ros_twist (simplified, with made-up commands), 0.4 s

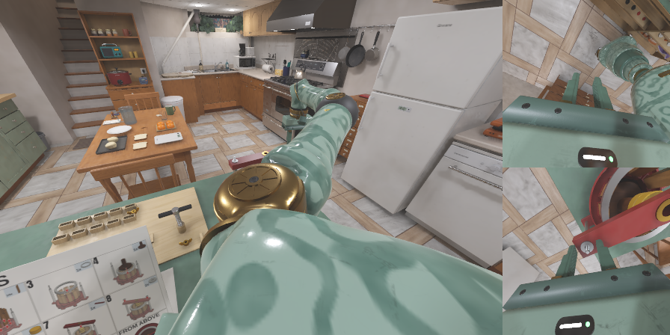R -80 -795 243, 0 1 -100, 97 26 0, 36. L 376 262 350, -1 0 -100, -66 -75 0, 26. Base. Head -86 35. Camera 53 -88 601, 6 -82 -57, -100 -7 0

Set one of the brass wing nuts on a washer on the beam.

right_twist: {linear: {x: 0.000, y: 0.001, z: 0.110}, angular: {x: 0.00, y: 0.00, z: 0.00}}
right_gripper: {position: 0.036}
left_twist: {linear: {x: 0.000, y: 0.000, z: 0.000}, angular: {x: 0.00, y: 0.00, z: 0.00}}
left_gripper: {position: 0.026}
cmd_vel: {linear: {x: 0.000, y: 0.000}, angular: {z: 0.000}}
head: {pan: 0.00, tilt: 0.00}
